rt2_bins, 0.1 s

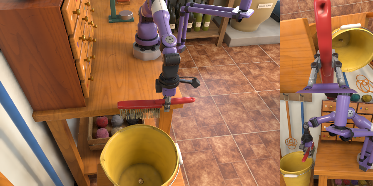R 294 308 844, -1 0 -100, 76 66 -1, 20. Camera 774 568 1426, -56 -45 -69, -62 79 -1

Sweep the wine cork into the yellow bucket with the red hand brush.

0 131 131 130 128 128 128 255
